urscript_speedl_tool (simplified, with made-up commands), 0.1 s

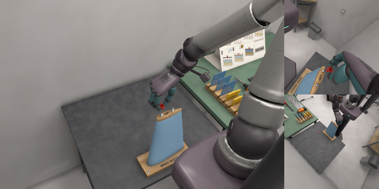R 100 639 586, 0 100 0, -88 0 -48, 14, tips 14 31 124, 24 61 125, 6 60 125, -10 43 56, -22 42 51. Base. Camera 1041, 3 71 71, 100 -4 0

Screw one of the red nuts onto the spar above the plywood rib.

speedl(in_tool([0.012, -0.002, 0.026, 0.00, 0.00, 0.00]), a=5)
rq_move(255)
set_thumb([0.000, 0.000, 0.000])
set_index([0.000, 0.000, 0.000])
set_middle([0.000, 0.000, 0.000])
set_ring([0.000, 0.000, 0.000])
set_little([0.000, 0.000, 0.000])
set_base([0.000, 0.000, 0.00])
